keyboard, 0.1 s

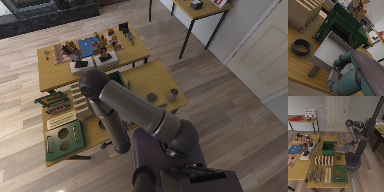R -157 837 191, -3 99 12, -29 -12 95, 29, tips 15 26 124, 24 70 126, 7 70 126, -10 43 56, -22 42 51. Base. Camera 982, 0 88 47, 100 0 0

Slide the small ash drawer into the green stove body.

> a2 f12 w6 x15
